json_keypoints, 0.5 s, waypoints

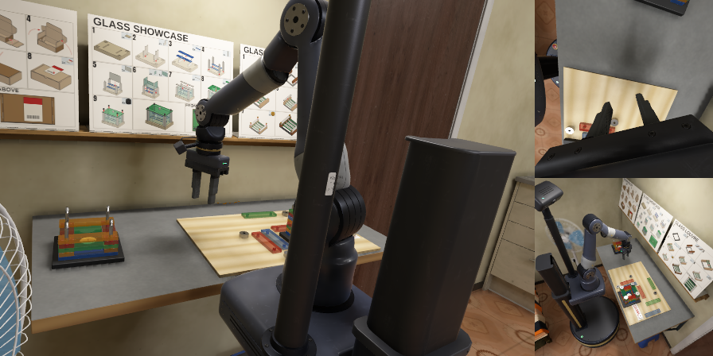R 426 108 143, 1 1 -100, 89 46 1, 44. Base. Camera -428 488 463, 80 -54 -26, -52 -84 14
{"arm": {"points": [424.6, 106.9, 263.5, 397.5, 93.1, 143.1, 454.4, 122.5, 143.9]}, "base": [0.0, 0.0, 0.000]}

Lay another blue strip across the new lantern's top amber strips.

{"arm": {"points": [429.2, -88.4, 240.3, 409.6, -113.5, 120.2, 449.9, -63.7, 120.3]}, "base": [0.1, 0.0, 0.000]}
